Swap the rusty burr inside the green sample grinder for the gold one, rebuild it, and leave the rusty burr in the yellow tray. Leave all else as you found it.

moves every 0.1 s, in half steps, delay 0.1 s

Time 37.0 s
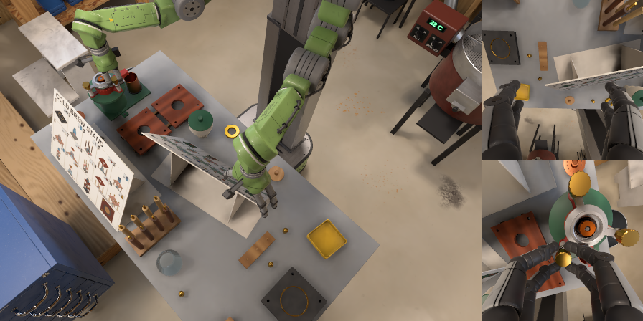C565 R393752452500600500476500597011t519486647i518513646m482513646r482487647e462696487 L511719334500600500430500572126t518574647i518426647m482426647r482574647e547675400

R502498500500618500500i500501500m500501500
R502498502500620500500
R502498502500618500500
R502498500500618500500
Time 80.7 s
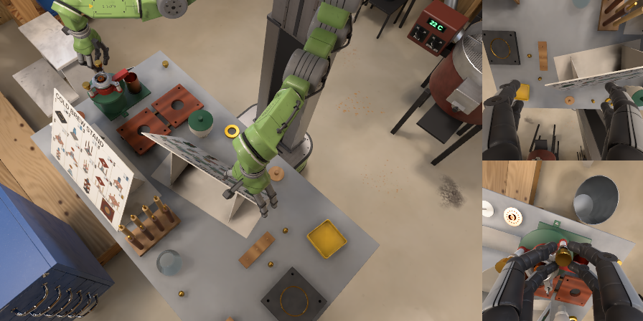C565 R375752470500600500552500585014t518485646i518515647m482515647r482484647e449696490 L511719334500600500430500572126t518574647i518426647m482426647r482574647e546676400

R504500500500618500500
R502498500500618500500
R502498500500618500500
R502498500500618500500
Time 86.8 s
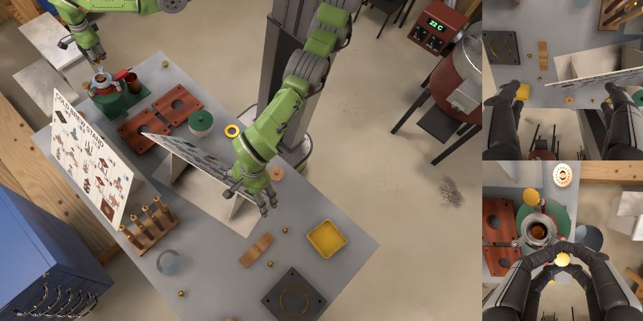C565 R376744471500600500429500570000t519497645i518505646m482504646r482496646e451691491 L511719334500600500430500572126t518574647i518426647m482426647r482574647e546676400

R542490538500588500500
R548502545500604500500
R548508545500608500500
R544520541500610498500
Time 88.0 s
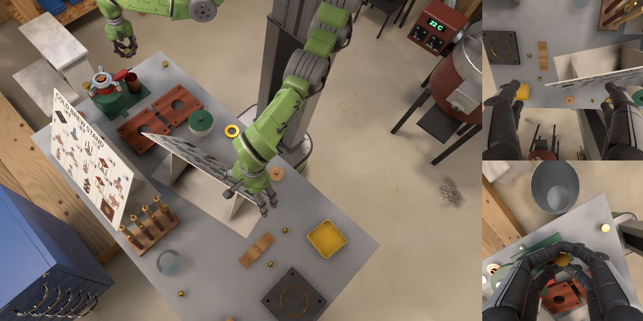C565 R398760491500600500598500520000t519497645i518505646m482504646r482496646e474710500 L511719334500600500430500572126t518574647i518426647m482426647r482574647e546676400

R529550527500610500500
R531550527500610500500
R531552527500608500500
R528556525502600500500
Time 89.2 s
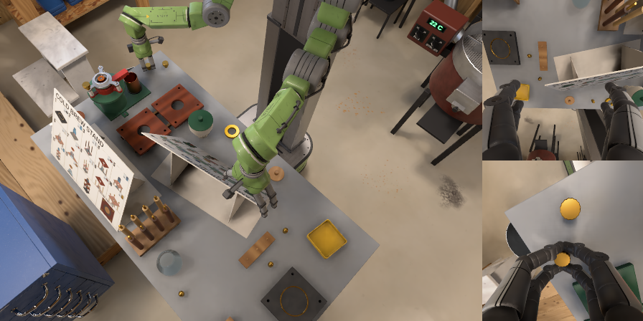C565 R409792502501600500535500406000t519497645i518505646m482504646r482496646e484717503 L511719334500600500430500572126t518574647i518426647m482426647r482574647e546676400

hold
R502502500t499534473m500453455r500548455
Rt499524482i500462470m500463470r500538470
R502504502t499503496i500489492m500490492r500511492
Rt499487501i500511500m500512500r500489500
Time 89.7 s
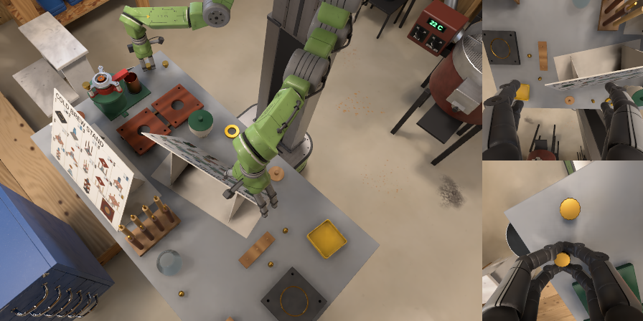C565 R409792502501600500535500406000t519496645i518505646m482504646r482495646e485717503 L511719334500600500430500572126t518574647i518426647m482426647r482574647e546676400

Rt500486502i500514501m500514501r500486501
hold
Rt500493502r500490502
Rr500496501
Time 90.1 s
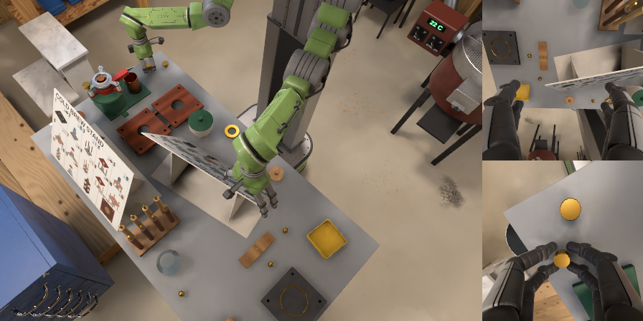C565 R409793502501600500535500406016t519483646i518516646m482516646r482485646e485717503 L511719334500600500430500572126t518574647i518426647m482426647r482574647e546676400

R502496500t500499500
R502476500
R500452498
R495426491
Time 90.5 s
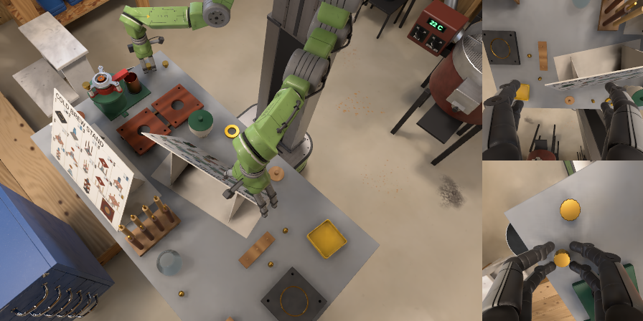C565 R409791502501600500535500406021t519481647i518519646m482518647r482481647e485717503 L511719334500600500430500572126t518574647i518426647m482426647r482574647e546676400

R489410485500502500500
R479404472500516500500
R472406461500532500500
R465408452500552498500
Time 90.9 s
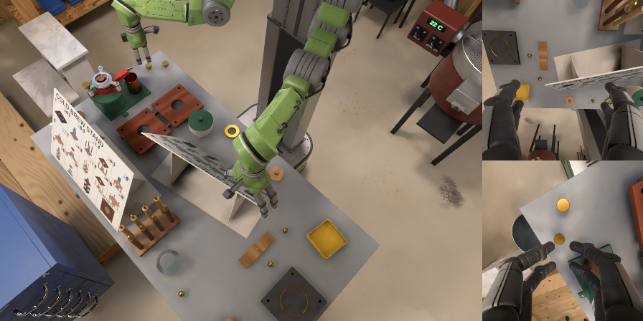C565 R407773498500600500531500405022t519481646i518519646m482519647r482481647e483715502 L511719334500600500430500572126t518574647i518426647m482426647r482574647e546676400

R463412450498570498500
R461414446498576500500
R460418444500578500500
R454432437500578498500
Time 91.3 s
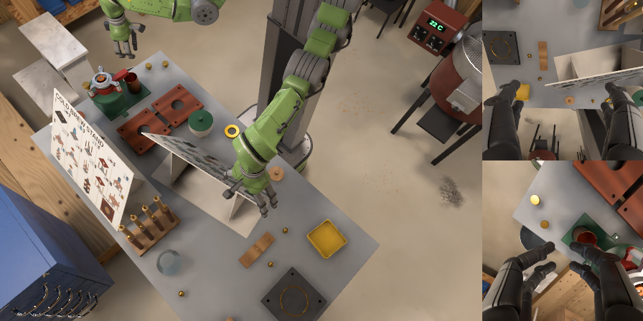C565 R397752486500600500478500402022t519481646i518519646m482519647r482481647e469710498 L511719334500600500430500572126t518574647i518426647m482426647r482574647e546676400

R449450428498578500500
R444470420498576500500
R440482416498576500500
R438484413500576500500
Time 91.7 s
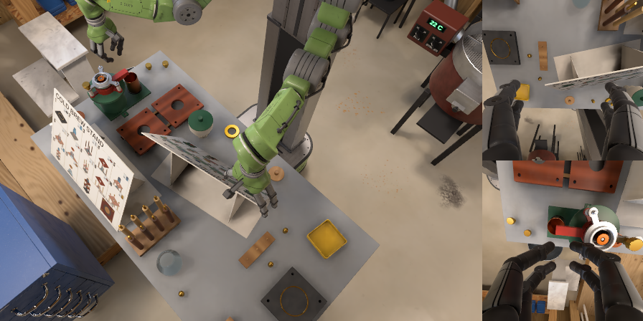C565 R386743470501600500428501430022t519481646i518519646m482519647r482481647e454704490 L511719334500600500430500572126t518574647i518426647m482426647r482574647e546676400

R440484416500574502500
R444486418498572504500
R449490426498566504500
R463502448498548502500
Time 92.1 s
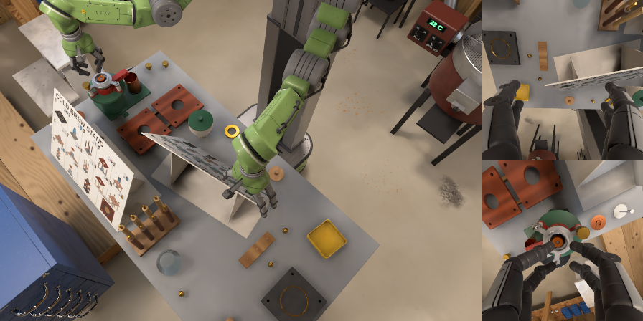C565 R373741452501600501402501478022t519481646i518519646m482519647r482481647e440694480 L511719334500600500430500572126t518574647i518426647m482426647r482574647e546676400

R479514470498528502500
R493520487498512504500
R500518498
R502510502
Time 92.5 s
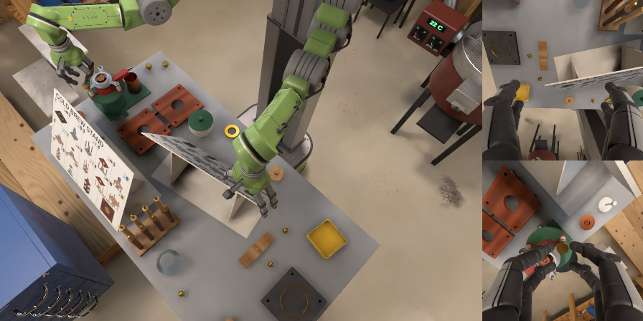C565 R368744445500600500400500497022t519481646i518519646m482519647r482481647e438692477 L511719334500600500430500572126t518574647i518426647m482426647r482574647e547676400

hold
R502500502500500500500
hold
hold
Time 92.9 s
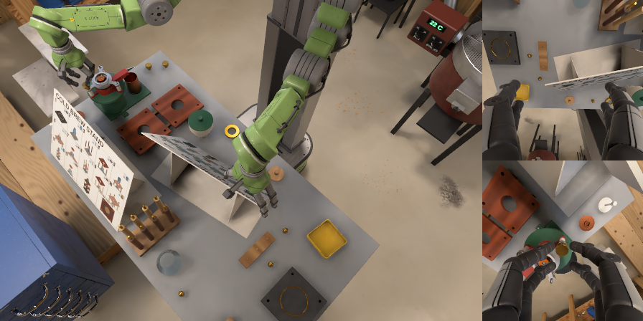C565 R368745445500600500400500497022t519481646i518519646m482519647r482481647e438692477 L511719334500600500430500572126t518574647i518426647m482426647r482574647e546676400

hold
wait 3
R504496502
hold
hold
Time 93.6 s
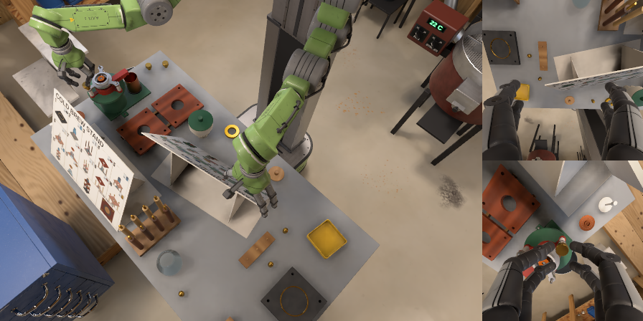C565 R368745446500600500400500497022t519481646i518519646m482519647r482481647e438692477 L511719334500600500430500572126t518574647i518426647m482426647r482574647e546676400

R502498502
hold
R502500502m500499500r500502499
R504512502t500501500m500499500r500501500
R504526502m500500499
R504532500m500501500
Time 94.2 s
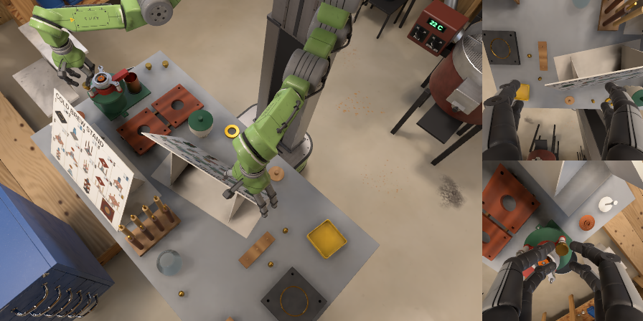C565 R368747446500600500400500497021t519481646i518519646m482518647r482482647e439692478 L511719334500600500430500572126t518574647i518426647m482426647r482574647e546676400

R502528500m500501500
R502520500
R504514502
hold
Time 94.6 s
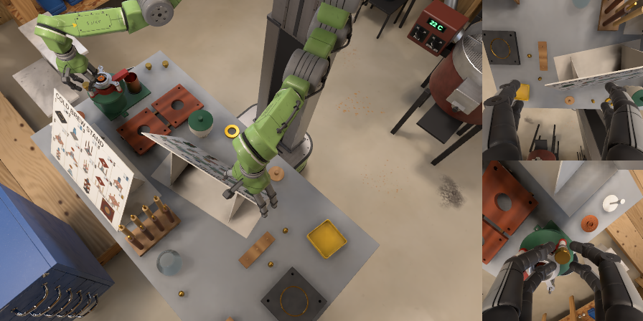C565 R368752446500600500400500497021t519482646i518519646m482519646r482482647e439693478 L511719334500600500430500572126t518574647i518426647m482426647r482574647e546676400

hold
Rt500502500i500498500m500498500r500503500
Rt500505500i500496500m500496500r500505500
Rm500495500
Rt500505500i500496500m500495500r500505500
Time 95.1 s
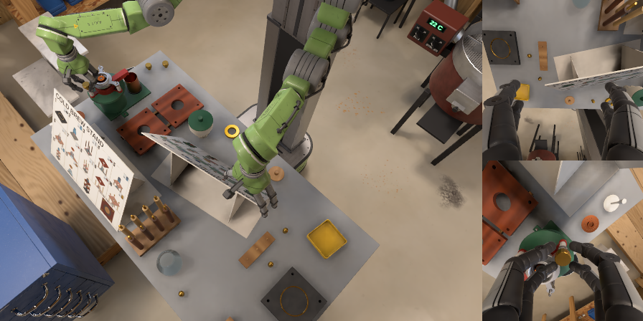C565 R369753446500600500400500497016t519485646i518517646m482517646r482486647e439693478 L511719334500600500430500572126t518574647i518426647m482426647r482574647e546676400

Rt500505500i500496500m500495500r500505500
Rt500505500i500496500m500495500r500505500
R502498500t500505500i500495500m500495500r500505500
Rt500505500i500495500m500495500r500505500
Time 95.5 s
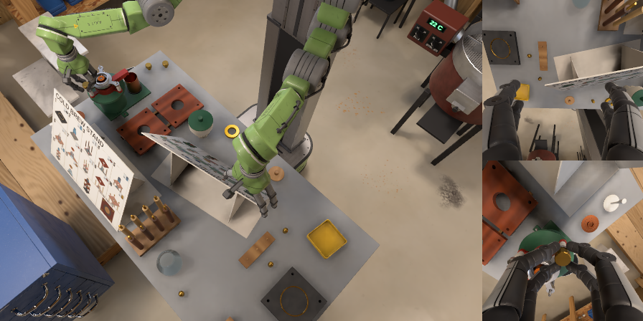C565 R368753446500600500400500497007t519490646i518513646m482512647r482490647e439693478 L511719334500600500430500572126t518574647i518426647m482426647r482574647e546676400

Rt500505500i500495500m500495500r500504500
Ri500495500m500495500
Ri500495500
Rt500515492i500478489m500478488r500524487
Rt500529481i500461472m500461471r500541470
